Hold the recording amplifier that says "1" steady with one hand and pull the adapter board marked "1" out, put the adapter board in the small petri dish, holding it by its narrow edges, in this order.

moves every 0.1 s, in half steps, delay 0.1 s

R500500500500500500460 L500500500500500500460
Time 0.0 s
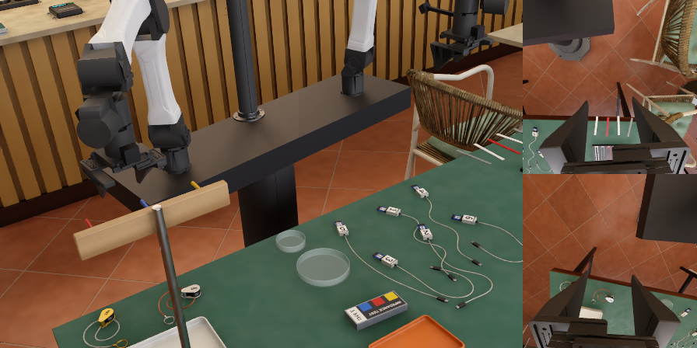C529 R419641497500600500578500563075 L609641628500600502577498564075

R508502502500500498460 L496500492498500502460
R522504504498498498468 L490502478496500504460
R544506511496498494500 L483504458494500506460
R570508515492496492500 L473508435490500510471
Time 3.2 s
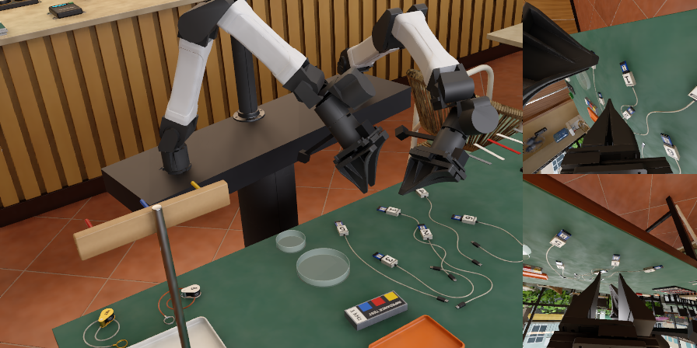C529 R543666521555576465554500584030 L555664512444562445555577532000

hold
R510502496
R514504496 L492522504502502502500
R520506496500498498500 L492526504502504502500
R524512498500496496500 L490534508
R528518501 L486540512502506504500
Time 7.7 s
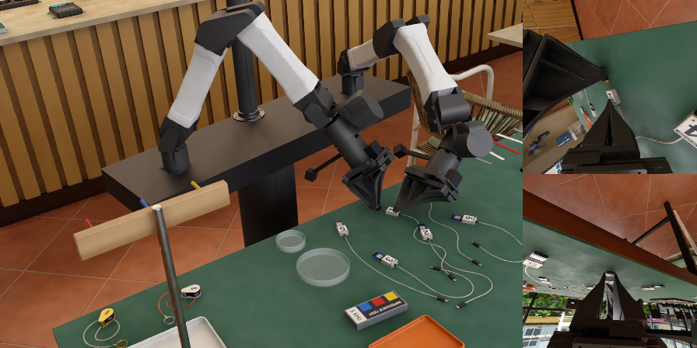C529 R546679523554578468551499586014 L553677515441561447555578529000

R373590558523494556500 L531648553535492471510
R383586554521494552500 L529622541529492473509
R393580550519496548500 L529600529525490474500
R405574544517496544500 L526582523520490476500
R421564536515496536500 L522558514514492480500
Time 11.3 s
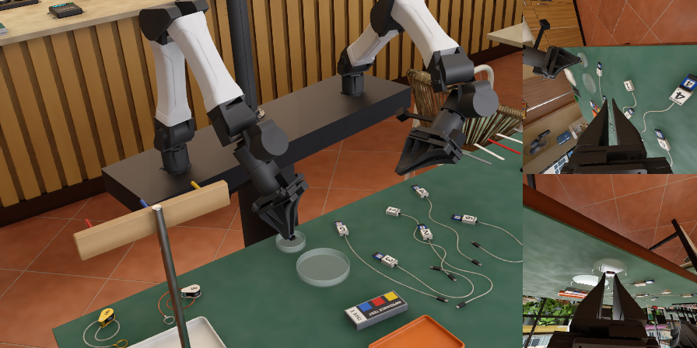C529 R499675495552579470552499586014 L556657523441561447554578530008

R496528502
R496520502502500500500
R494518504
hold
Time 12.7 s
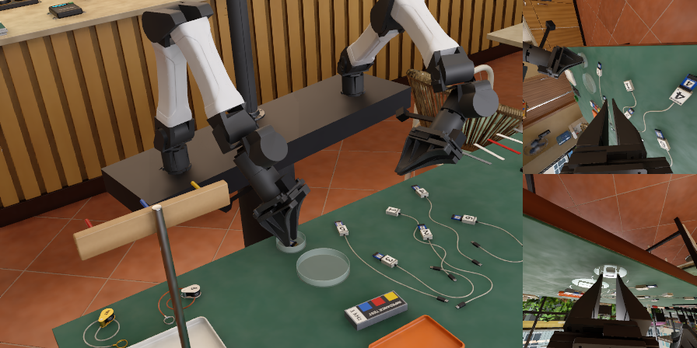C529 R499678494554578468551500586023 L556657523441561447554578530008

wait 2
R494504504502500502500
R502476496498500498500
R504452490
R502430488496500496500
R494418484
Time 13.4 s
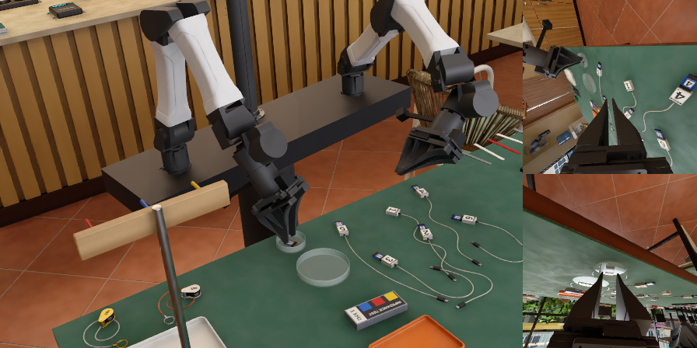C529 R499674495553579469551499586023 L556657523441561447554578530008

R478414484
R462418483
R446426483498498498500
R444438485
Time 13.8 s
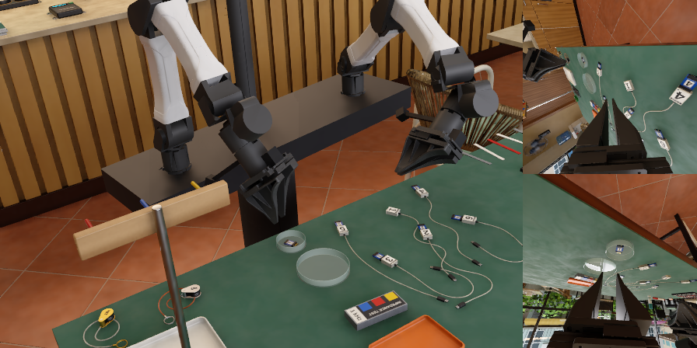C529 R493660492555577467552500586023 L556657523441561447554578530008

R452448489
R466458491
R480468494
R490476496
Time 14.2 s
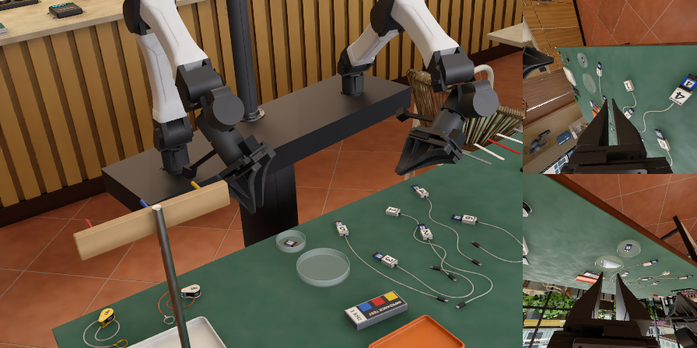C529 R484653490554577467552500586023 L556657523441561447554578530008

hold
hold
R502484496
hold
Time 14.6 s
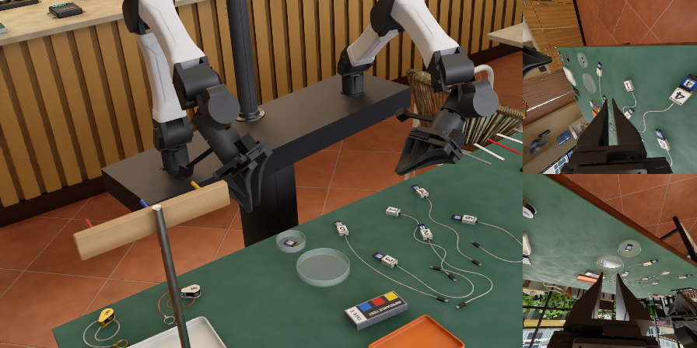C529 R483653490554577467552500586023 L556657523441561447554578530008

hold
hold
hold
hold
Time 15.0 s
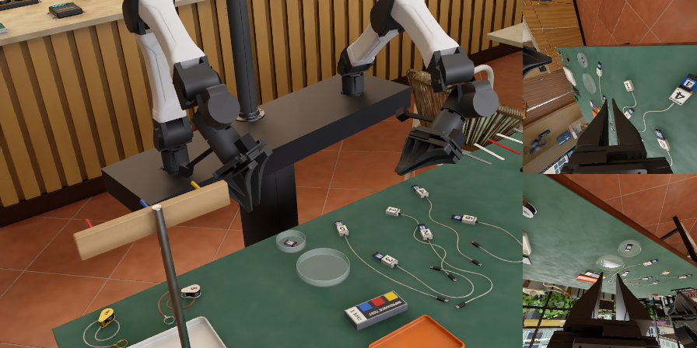C529 R483652490554577467552500586023 L556657523441561447554578530008

hold
hold
hold
hold
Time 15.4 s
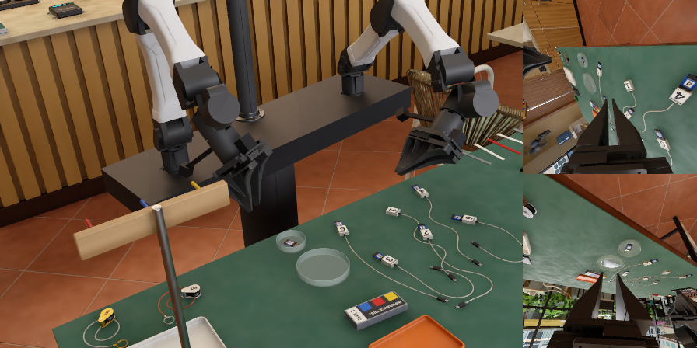C529 R483652490554577467552500586023 L556657523441561447554578530008

done
